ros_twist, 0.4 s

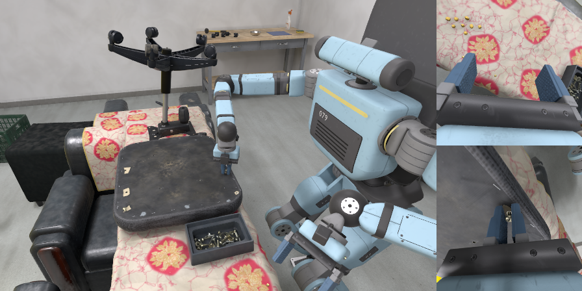R 519 -78 86, 0 0 -100, -91 42 0, 11. L 514 482 228, 70 30 -64, 39 -92 0, 94. Camera 748 767 753, -19 -82 -54, -97 23 0

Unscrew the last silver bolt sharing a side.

right_twist: {linear: {x: 0.000, y: -0.002, z: -0.005}, angular: {x: -0.01, y: 0.00, z: -0.23}}
right_gripper: {position: 0.026}
left_twist: {linear: {x: 0.000, y: 0.000, z: 0.000}, angular: {x: 0.00, y: 0.00, z: 0.00}}
left_gripper: {position: 0.094}
